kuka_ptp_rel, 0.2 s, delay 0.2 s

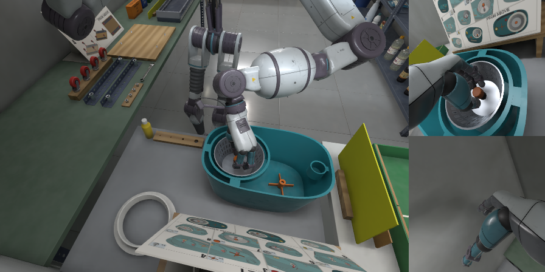R joints 74 14 -27 119 10 -102 99, 727 -32 779, 68 60 -43, 70 -71 11, 119, tips 21 -14 152, 30 130 154, 6 130 155. L joints 39 54 -53 118 17 -98 99, 567 326 136, 0 1 -100, -65 -76 -1, 25, tips 12 -36 153, 43 -76 154, 15 -86 155. Torso joints 552. Camera 973 385 749, -57 -26 -78, -38 92 -2

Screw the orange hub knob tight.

L: GRIP(24.0)
L: SET_thumb({thumb_x 3.9, thumb_y -3.8, thumb_z 0.2})
L: SET_index({index_x -4.4, index_y 0.4, index_z 0.1})
L: SET_middle({middle_x -0.6, middle_y 3.7, middle_z 0.1})
